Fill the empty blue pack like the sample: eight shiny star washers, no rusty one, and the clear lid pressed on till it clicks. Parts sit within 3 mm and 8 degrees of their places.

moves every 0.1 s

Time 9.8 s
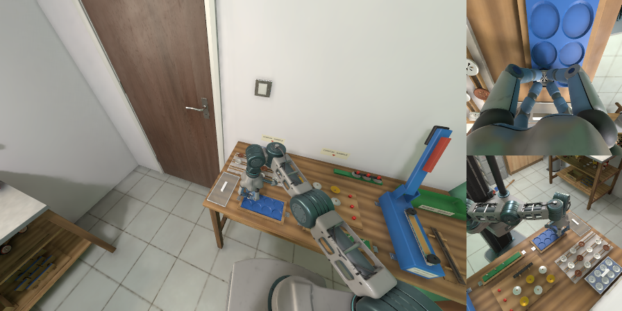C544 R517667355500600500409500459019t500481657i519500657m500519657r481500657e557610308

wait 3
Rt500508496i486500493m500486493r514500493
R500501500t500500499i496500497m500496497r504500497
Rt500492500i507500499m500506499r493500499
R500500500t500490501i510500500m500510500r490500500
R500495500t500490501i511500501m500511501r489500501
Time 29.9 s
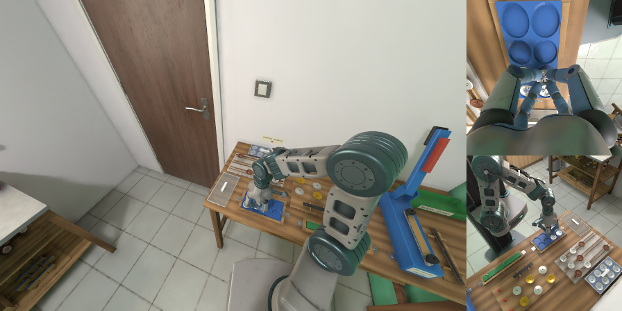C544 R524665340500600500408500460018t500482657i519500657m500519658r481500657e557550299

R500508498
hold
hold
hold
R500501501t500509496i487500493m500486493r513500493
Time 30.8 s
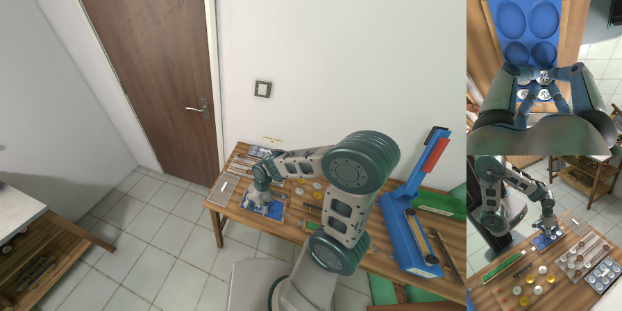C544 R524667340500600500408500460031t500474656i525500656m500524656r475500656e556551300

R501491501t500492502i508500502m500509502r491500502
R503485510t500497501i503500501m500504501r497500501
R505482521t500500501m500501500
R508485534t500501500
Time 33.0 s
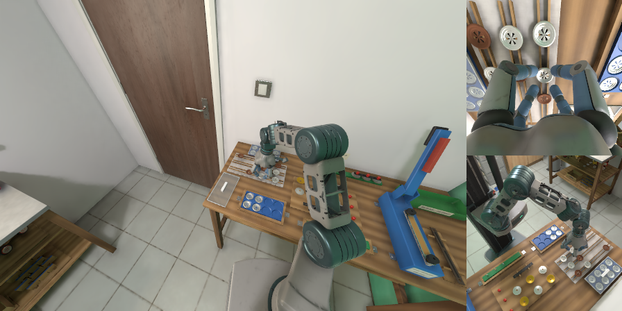C544 R537666388500600500408500460036t500473658i528500658m500528657r472500658e553564329

R500509499t500508500i489500500m500489500r508500500
Rt500504498i494500497m500495498r506500497
Rt500507497i490500495m500491495r511500495
R500503500t500510495i485500492m500486492r515500492
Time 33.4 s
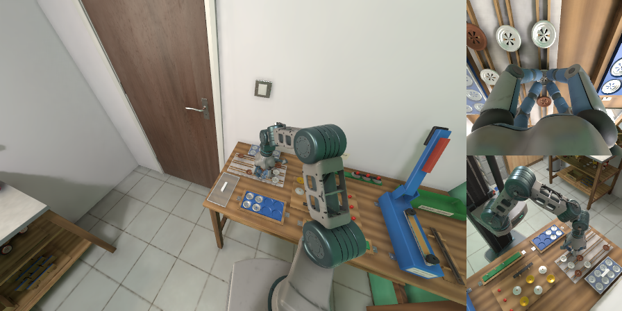C544 R537668388500600500408500460019t500481657i519500657m500519657r481500657e553564329

Rr516500493
R500501500m500485493
R500497499
R500491497
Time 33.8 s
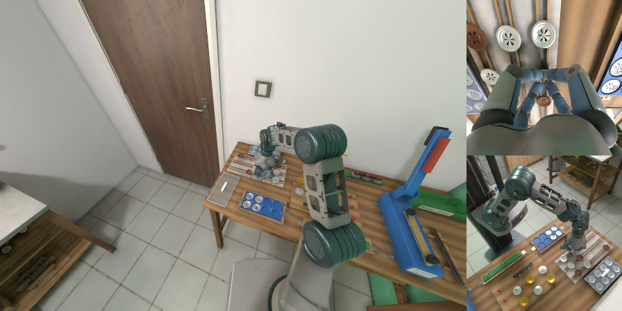C544 R537667388500600500408500460019t500481657i519500657m500519657r481500657e553564329

R501483487e507491484
R502480475
R504483461
R503490451
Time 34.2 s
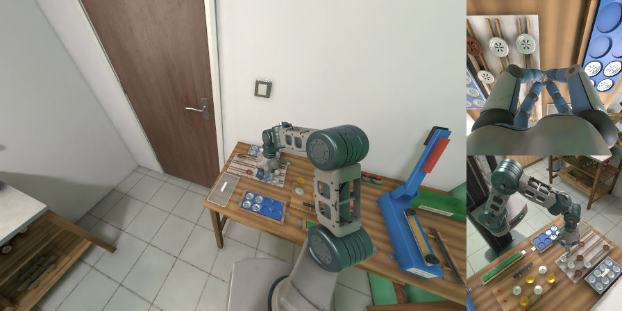C544 R538660375500600500408500460019t500481657i519500657m500519657r481500658e557558319

R504496445
R505501445
R504506450
R503510458
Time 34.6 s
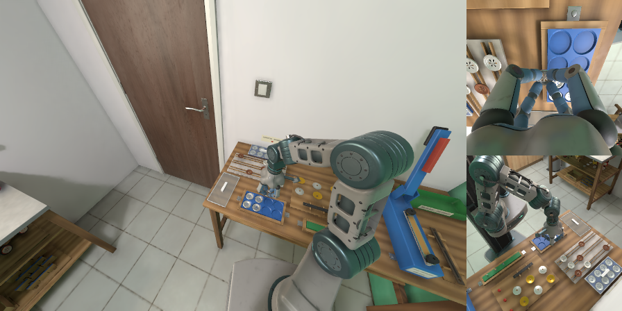C544 R539661353500600501408500460019t500481657i519500657m500519657r481500658e562551303

R502514471
R502517483
R501514492
R500508498
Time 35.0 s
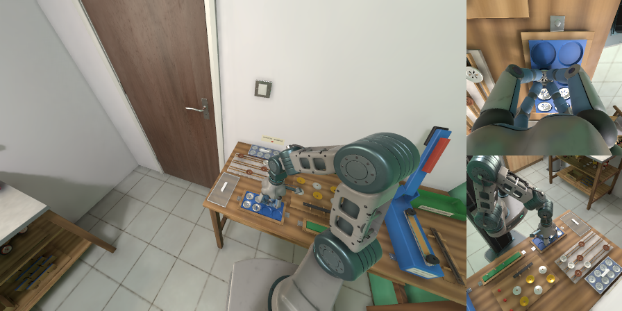C544 R540667346500600500408500460019t500481657i519500657m500519657r481500658e563551300

hold
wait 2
R500500500t500508496i487500494m500488494r513500493
R500501500t500501498i496500497m500497497r504500496
Rt500492500i507500500m500507500r493500499
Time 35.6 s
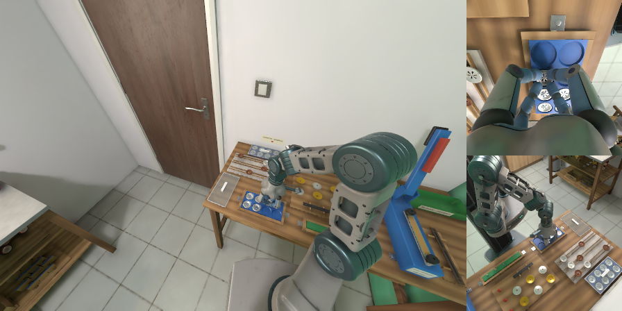C544 R540668347500600500408500460019t500481657i519500657m500519657r481500657e562551301

R500500500t500489501i510500501m500510501r489500501
R500495500i511500501m500511501r488500501
R501491502t500492501i510500501m500508501r492500501
R501485512t500497500i504500500m500503500r497500500
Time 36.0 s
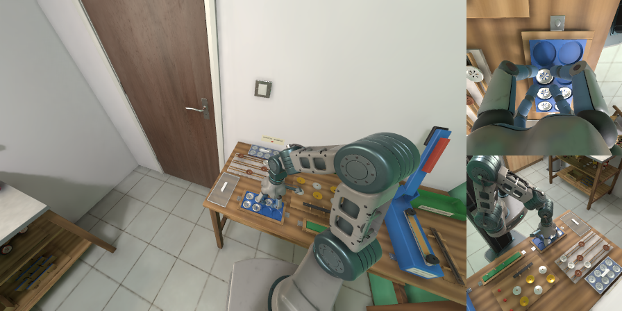C544 R540666347500600500408500460040t500470658i529500657m500529657r471500657e563551300

R502482524t500499500i501500500
R504485539t500501500i499500500
R506491550
R506496556
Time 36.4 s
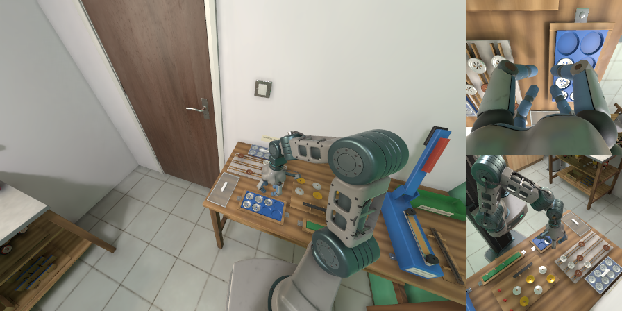C544 R542660362500600500408500460041t500470657i530500657m500530657r470500657e562553307

R506499556
R506500556
R506501556
R506501556
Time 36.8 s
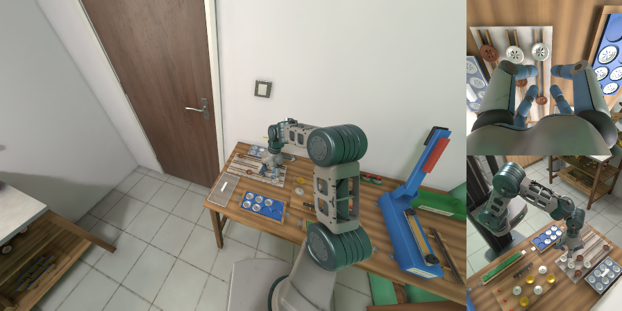C544 R544659386500600499408499460040t500470657i530500657m500530657r470500657e558561324

R506501555
R506503551
R504507545
R503511533
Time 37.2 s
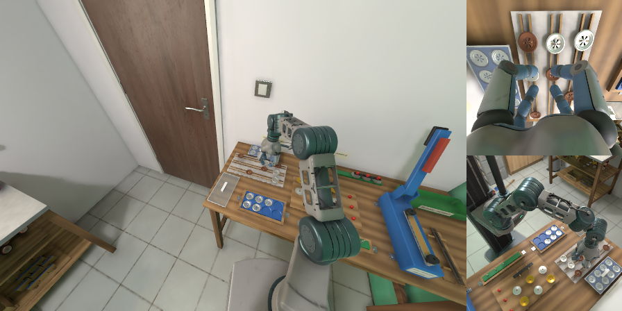C544 R547661408500600499408499460040t500470657i530500657m500530657r470500657e555573341

R502513521
R501510510
R500506504
R500503501
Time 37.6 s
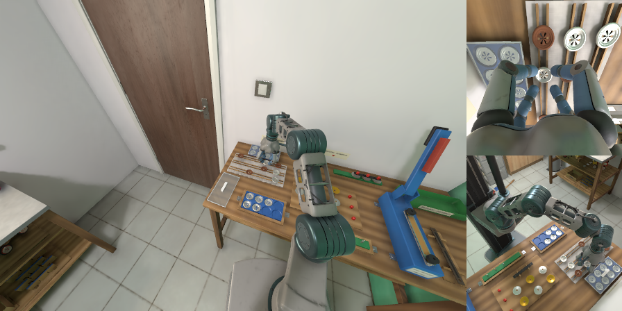C544 R547665414500600499408500460040t500470657i530500657m500530657r470500657e554578346

R500501500501500500500
hold
hold
hold
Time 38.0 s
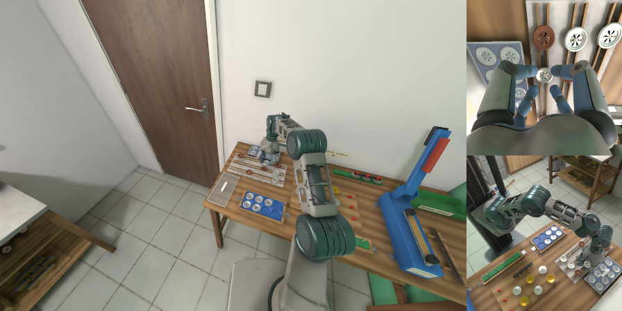C544 R547665414500600500408500460040t500470657i530500657m500530657r470500657e554578345

R500506500t500506500i494500500m500495500r505500500
R500511500t500512500i488500500m500489500r511500500
R500509499t500512500i488500500m500489500r511500500
Rt500502499i497500499m500498499r502500499
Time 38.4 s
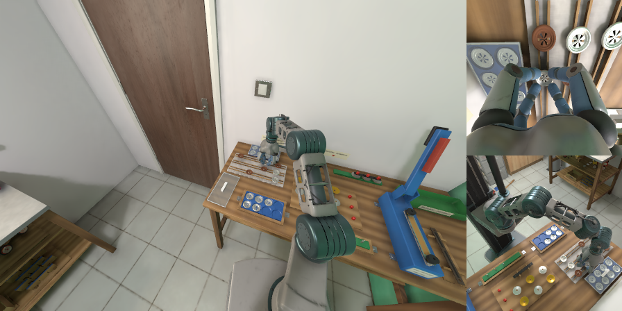C544 R547668414500600500408500460024t500480658i521500658m500522658r478500658e554579346

Rt500506498i492500497m500492497r508500497
Rt500507497i490500495m500490496r510500496
Ri489500496m500489496r511500496
R500501500t500508497i489500495m500488495r512500495
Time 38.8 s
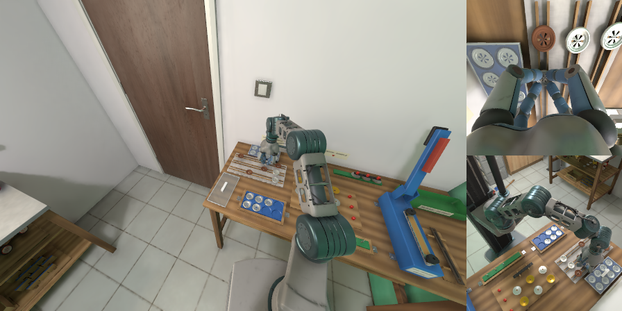C544 R547668414500600500408500460019t500482657i518500657m500520657r480500657e554579346

R500496500t500509496i488500494m500487494r513500494
R499490497i487500493m500486493r514500493e502496495
R497483487e504487486
R496479474
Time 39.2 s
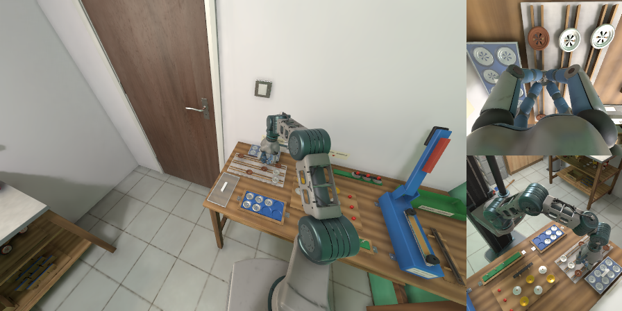C544 R546663410500600501408500460019t500482657i518500657m500520657r480500657e555576343

R495483460
R493490450
R492496445
R491499444
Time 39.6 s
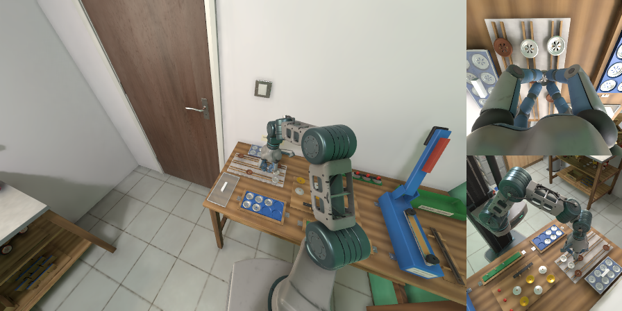C544 R543659389500600501408500460019t500482657i518500657m500520657r480500657e558563327

R491500443
R492500443
R492499444
R491500445
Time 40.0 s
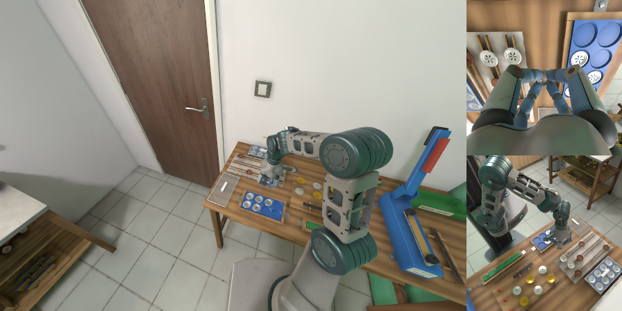C544 R540659365500600501408501460019t500482657i518500657m500520657r480500657e560554310

R491501444
R492502445
R493505450
R493510457
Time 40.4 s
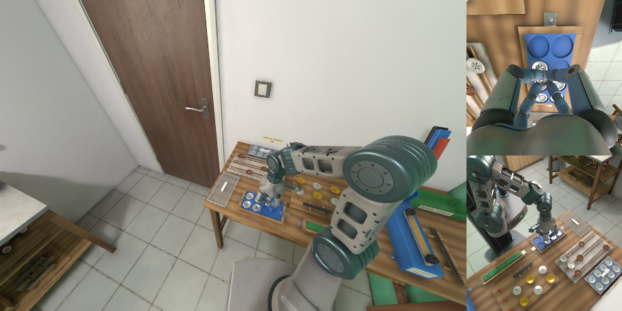C544 R537661342500600501408500460019t500482657i518500657m500520657r480500657e564549295

R495515470
R497517482
R499513492e499504504
R499507498e500504503
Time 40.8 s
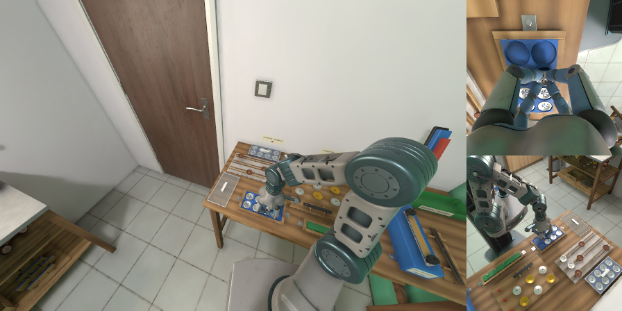C544 R536667335500600500408500460019t500482657i518500657m500520657r480500657e564549293

R500503500
R499501501
hold
hold
